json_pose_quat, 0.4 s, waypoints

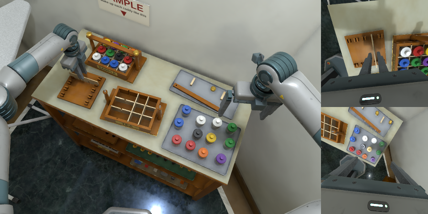R 537 -408 321, 0 0 -100, 0 -100 0, 128. L 793 231 78, 0 0 -100, 96 -28 0, 20. Base. Camera 175 -137 1087, 43 0 -90, 7 -100 3
{"right": {"position": [0.537, -0.408, 0.321], "rotation": [0.001, -1.000, 0.000, 0.001], "gripper": 0.128}, "left": {"position": [0.793, 0.231, 0.078], "rotation": [0.001, -0.800, -0.601, 0.001], "gripper": 0.020}, "base": [0.000, 0.000, 0.000]}

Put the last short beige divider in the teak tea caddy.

{"right": {"position": [0.537, -0.409, 0.321]}, "left": {"position": [0.794, 0.234, 0.047], "rotation": [0.000, -0.799, -0.601, -0.001]}}
